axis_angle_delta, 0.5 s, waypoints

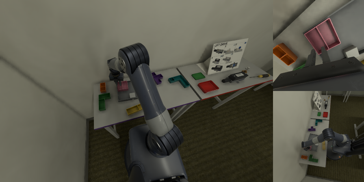R 546 234 78, -1 0 -100, -19 -98 1, 21. Base. Camera 13 145 712, 57 -8 -82, -13 -99 0

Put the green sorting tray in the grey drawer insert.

position: -5.9 8.9 0.0; rotation: 0.00 -0.01 -1.00 43.0; gripper: 2.0
base: 0.1 0.0 0.0
